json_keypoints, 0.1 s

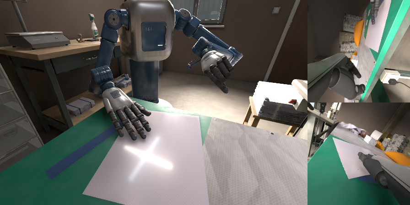R 671 -273 650, 21 18 -96, 93 26 25, 42, tips 79 147 106, 38 203 138, 6 219 143, -25 207 137, -57 175 120. L 719 161 799, 63 36 -68, -68 69 -26, 12, tips 21 -43 177, 22 -91 179, 9 -62 105, -14 -57 94, -30 -55 85. Camera 1182 -333 1062, -83 27 -49, 31 95 0
{"right": {"points": [646.5, -293.7, 765.5, 642.1, -280.7, 642.3, 700.3, -264.3, 657.7], "thumb": [78.7, 147.4, 106.0], "index": [37.7, 203.3, 137.7], "middle": [5.8, 219.0, 143.4], "ring": [-25.3, 206.6, 137.0], "little": [-56.9, 174.9, 119.7]}, "left": {"points": [642.7, 117.6, 880.7, 708.1, 172.2, 794.6, 729.6, 150.3, 802.9], "thumb": [21.3, -43.3, 176.7], "index": [22.1, -90.8, 178.7], "middle": [8.9, -61.9, 105.2], "ring": [-14.4, -57.1, 94.0], "little": [-30.2, -55.2, 84.7]}}

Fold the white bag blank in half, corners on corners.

{"right": {"points": [654.9, -248.4, 761.6, 647.8, -235.4, 638.8, 704.7, -222.1, 651.5], "index": [38.4, 203.6, 138.0], "middle": [5.8, 213.2, 150.2], "ring": [-25.0, 201.9, 142.9], "little": [-56.8, 174.6, 121.2]}, "left": {"points": [643.0, 117.4, 880.7, 708.4, 171.9, 794.6, 729.8, 150.2, 802.9], "thumb": [21.8, -43.6, 176.6], "index": [21.7, -91.2, 178.6], "middle": [8.8, -61.5, 104.6], "ring": [-14.5, -57.0, 94.1], "little": [-29.8, -55.3, 84.3]}}
